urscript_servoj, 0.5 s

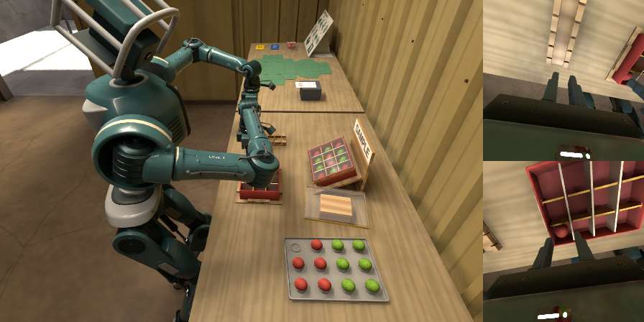R joints 71 0 -85 91 72 -96 104, 367 90 84, 0 -1 -100, -25 -97 1, 41. L joints 96 65 -101 111 -89 84 -148, 419 297 140, -1 -1 -100, -24 -97 1, 20. Torso joints 413. Base. Camera 224 -758 746, 10 78 -62, 99 -16 -4
servoj([1.2470, -0.0051, -1.4794, 1.5815, 1.2479, -1.6725, 1.8077]) # right
rq_move(161) # right
servoj([1.6820, 1.1267, -1.7702, 1.9415, -1.5525, 1.4614, -2.5797]) # left
rq_move(209) # left
set_torso([0.413])
set_base([0.000, 0.000, 0.0000])

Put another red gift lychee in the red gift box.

servoj([1.2794, 0.3107, -1.4163, 1.8433, 1.3194, -1.7134, 1.7454]) # right
rq_move(154) # right
servoj([1.6829, 1.1269, -1.7697, 1.9418, -1.5519, 1.4624, -2.5796]) # left
